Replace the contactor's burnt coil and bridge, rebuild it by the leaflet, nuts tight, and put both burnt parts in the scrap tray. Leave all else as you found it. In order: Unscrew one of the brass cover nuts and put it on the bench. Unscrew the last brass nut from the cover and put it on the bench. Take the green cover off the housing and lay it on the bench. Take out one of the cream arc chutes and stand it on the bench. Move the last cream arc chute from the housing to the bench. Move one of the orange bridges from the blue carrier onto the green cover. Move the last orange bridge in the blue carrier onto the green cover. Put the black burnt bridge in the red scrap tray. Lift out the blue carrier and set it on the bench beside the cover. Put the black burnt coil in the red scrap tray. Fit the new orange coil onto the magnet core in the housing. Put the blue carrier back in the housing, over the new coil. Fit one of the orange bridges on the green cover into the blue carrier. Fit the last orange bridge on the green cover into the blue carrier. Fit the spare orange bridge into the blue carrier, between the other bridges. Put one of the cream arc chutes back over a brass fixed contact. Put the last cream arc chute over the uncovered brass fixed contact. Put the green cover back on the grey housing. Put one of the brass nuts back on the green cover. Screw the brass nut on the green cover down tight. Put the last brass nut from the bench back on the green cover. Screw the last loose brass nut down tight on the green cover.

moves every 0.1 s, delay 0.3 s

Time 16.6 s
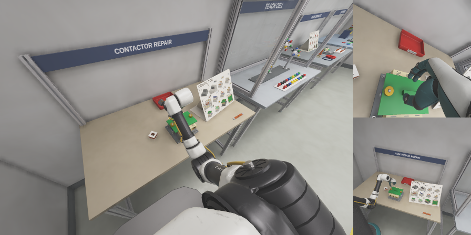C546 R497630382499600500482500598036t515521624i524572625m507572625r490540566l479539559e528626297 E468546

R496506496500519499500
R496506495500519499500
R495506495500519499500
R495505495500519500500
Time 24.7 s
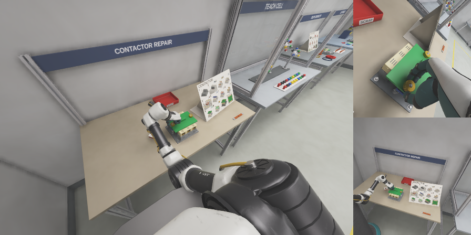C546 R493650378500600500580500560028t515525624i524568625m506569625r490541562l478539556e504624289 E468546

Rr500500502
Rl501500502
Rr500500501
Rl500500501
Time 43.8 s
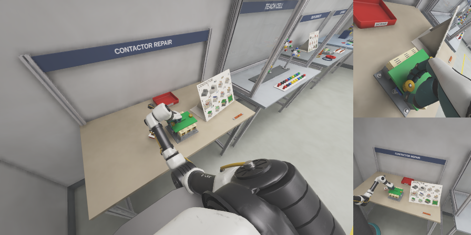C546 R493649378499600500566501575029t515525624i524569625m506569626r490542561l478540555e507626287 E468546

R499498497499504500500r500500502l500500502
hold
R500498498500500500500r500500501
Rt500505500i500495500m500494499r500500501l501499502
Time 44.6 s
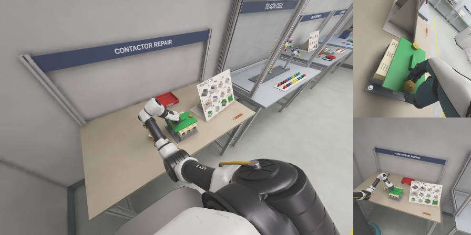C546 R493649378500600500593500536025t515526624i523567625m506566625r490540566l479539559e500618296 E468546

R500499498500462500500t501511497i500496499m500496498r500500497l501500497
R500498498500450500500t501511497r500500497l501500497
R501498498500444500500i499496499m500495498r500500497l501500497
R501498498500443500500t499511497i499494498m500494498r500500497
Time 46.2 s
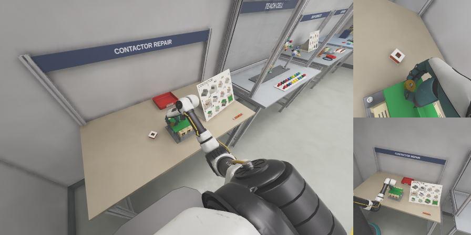C546 R492649378501600501402501519020t515530624i524565625m507565625r490541557l478541551e543622302 E468546

hold
Rt499509498i499495499
R501498499500506499500t500504499i500498499m500497499
R501498499500525499500t500499500i500501500m500501500
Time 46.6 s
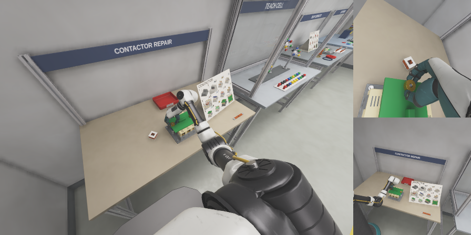C546 R493649378500600500401500484020t515530624i524565625m507565625r490543556l478541551e540616311 E468546

R501498498500546499500t500497500i500503500m500503500
R501498497500557500500
R499498498500560500500
R498499498500559500500
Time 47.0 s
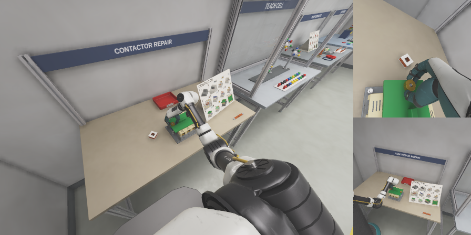C546 R493649378501600500400501505023t515529624i524567625m507567625r490543556l478541551e542618308 E468546

R498499499501558500500
R498499499501557499500
R498499499500557499500
R498500498500558499500
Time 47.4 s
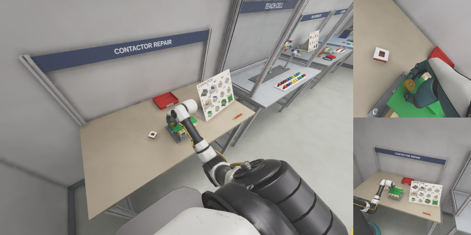C546 R493649378500600499436500576027t515526624i524569626m507569625r490543556l478541551e540628294 E468546

R498499499500559499500t500499500r500500503l500500503
R497499499499560499500i500501500r500499504l500499503
R497499499499560499500m500501500r500498507l501498506
R498499499499560498500t500499500
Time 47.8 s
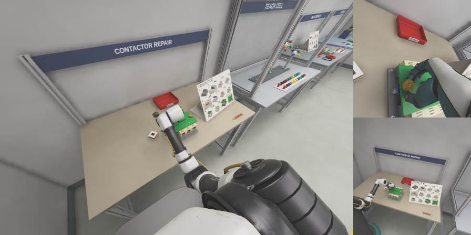C546 R493649378499600500509500600027t515526624i524568625m507568625r490543556l478541551e520631285 E468546

R498499499499559498500r500499504l501499504
R498497499500542499500r500500502l500500502
R499497498500520499500r500500502
Rl500500501
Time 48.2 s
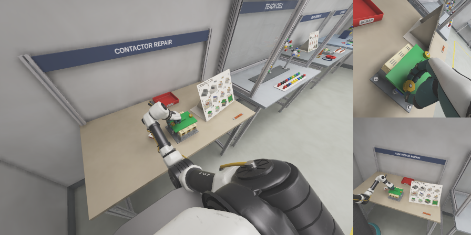C546 R493649378499600500580500560029t514525624i524569625m507569625r490541563l479539557e505624290 E468546

Rr500499501
hold
hold
hold
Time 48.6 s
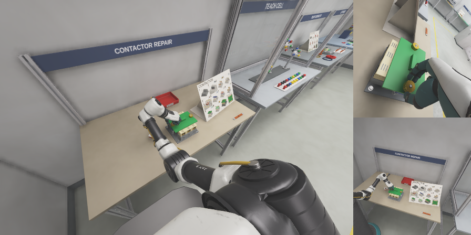C546 R493649378500600500593499536029t515525624i524569625m507569625r490541565l479539559e500618296 E468546

R498500499
hold
hold
hold
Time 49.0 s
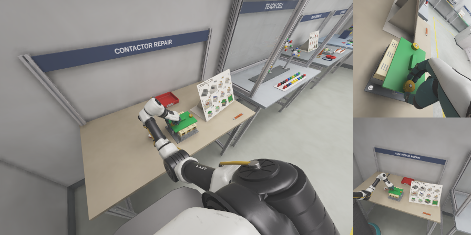C546 R493649378500600500593500536029t515525624i524569625m507569625r490540566l479539559e500618296 E468546

R500498499500499500500t500504500i500495500m500495500
R500498499500497500500
R500498499500491500500i500495500m500495500
R499498498500483500500t501500500i499499500m500499500
R499499498500467500500t501506499i499497499m500498499r500500499l500500499
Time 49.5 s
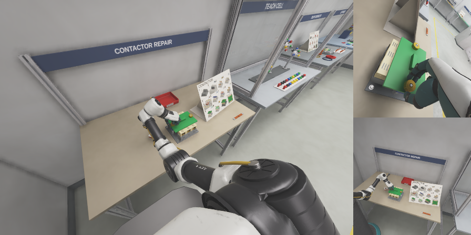C546 R492649378500600500593500537025t515527624i524567626m507567625r490540566l479539559e500618296 E468546

R500499498500453500500t501510497i499495498m499496498r500500497l501500497
R501499498500444500500t501511497i499494498m499494497
R501498498500442500500t500511497i499493498m500494498r500500497l501501497
R500498499500443500500r500500497l501500497
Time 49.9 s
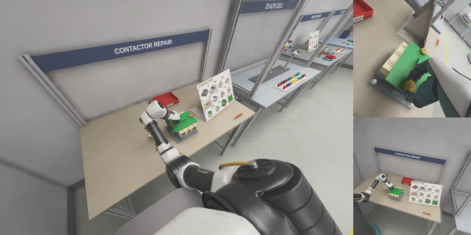C546 R492649378500600499576500565022t515528624i524565626m506565625r490540565l479539559e502622292 E468546

R500498499500443501500l500500498
R500498498500443501500r500500497l500500498
R501498498500442501500
R500498499500442501500r500501497l500501498
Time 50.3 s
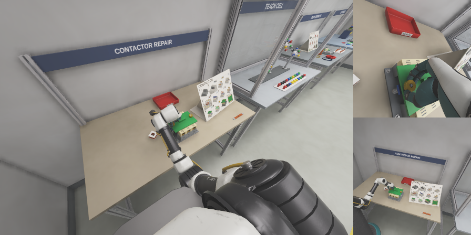C546 R492649378501600499508501600020t516529624i524565625m506565625r490540561l479539555e515630284 E468546

R500498499500443501500
R500498499500442501500
R501498499499443500500r500501499l500501499
R500498499499443500500
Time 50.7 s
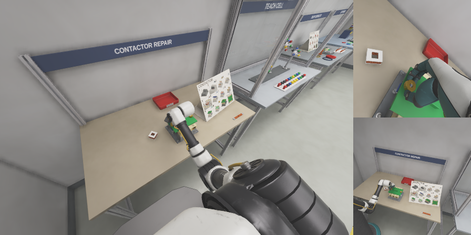C546 R492649378501600500434501575020t516529624i524564625m506565625r490540558l479540553e535630290 E468546

R500498499499446500500
R500497499499465501500r499501499l500501499
R500497499499485501500
hold
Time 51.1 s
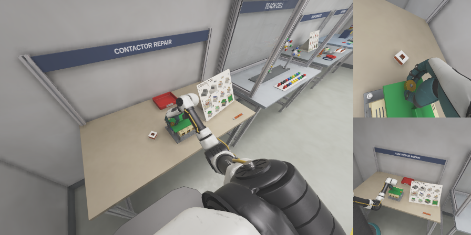C546 R492649378501600501400501506020t515529624i524564625m506564625r490541557l478541551e542621305 E468546

hold
hold
hold
R500498499500501500500t500506499i500497499m500497499
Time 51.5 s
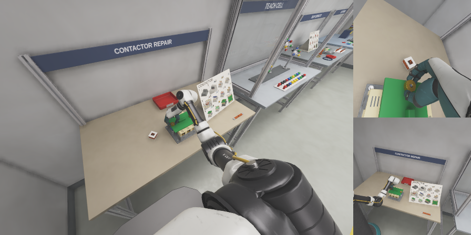C546 R492649378500600500401500484020t515529624i524564625m506565625r490542556l478542551e539616311 E468546

R500497499500506500500t500501500i500500501m500500501
R500498498500525499500t500498500i500502500m500502500
R500498498500545499500t500497500i500503500m500503500
R500499497500557500500m500502499
R500498497501559500500t500499500
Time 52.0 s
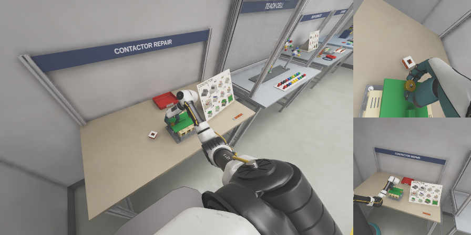C546 R492649378500600500401500490022t515528624i524566626m506566626r490542556l478542551e540616310 E468546

R498499498501559500500
R498499499501559500500
R498499499500557499500
R498499499500557499500m500501500r500500503l500498503
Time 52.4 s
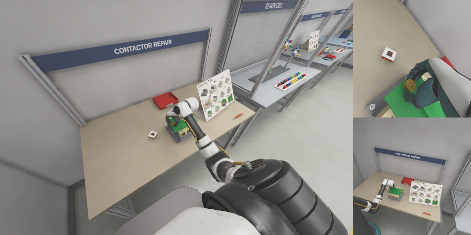C546 R492649378500600499421501562028t515526624i524568626m506568625r490542556l478542551e542625298 E468546

R498499499500558499500t500499500r500499504l500499503
R499500498500559498500i500501500r500498507l501498506
R498499499500560498500l501500504
R498499499500561498500r500500504l500500503
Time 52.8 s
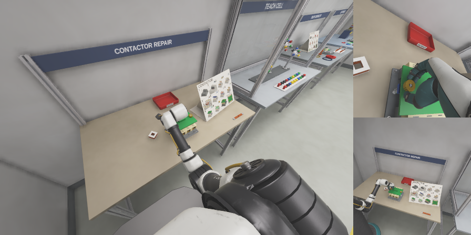C546 R492649378499600499489500599028t515526624i524568626m506568625r490542558l478541552e525631286 E468546

R498499500500561499500r500500502l500500502
R498499499499559499500r500500502
R499498499499541499500r500500502
R499497498500519499500l501500501
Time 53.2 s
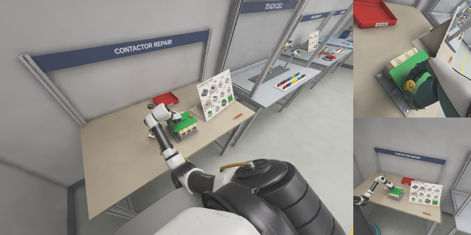C546 R493649378499600500566500575029t515525624i524569626m506569625r490540564l478540557e507626287 E468546

hold
Rl500499501
R500498498499500500500l500499501
hold
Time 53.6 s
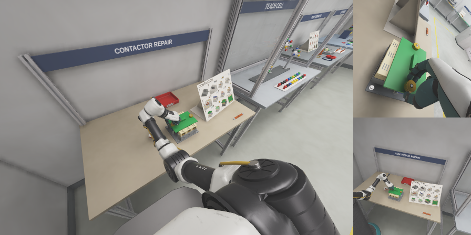C546 R492649378500600501593500537029t515525624i524569626m506569625r490540566l479540559e500618296 E469546

hold
hold
hold
hold
